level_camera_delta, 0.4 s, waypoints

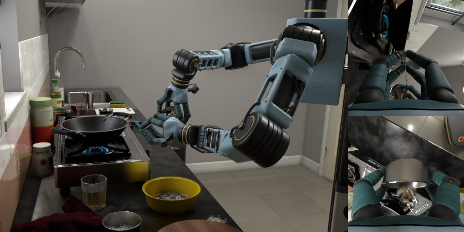R -5 310 1296, -21 95 22, 61 31 -73, 72, tips 19 -43 131, 19 45 131, -19 47 131, -19 -45 131. L -82 303 1156, -86 1 51, -10 -98 -15, 0, tips 18 6 131, 19 -6 131, -19 -7 130, -19 5 130. Camera 493, 0 22 97, 100 -2 0

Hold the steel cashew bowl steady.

R500500500499500500485t500515499i500477498m500475498r500524498 L499498498500500500500t500478487i501531479m501529480r501477487
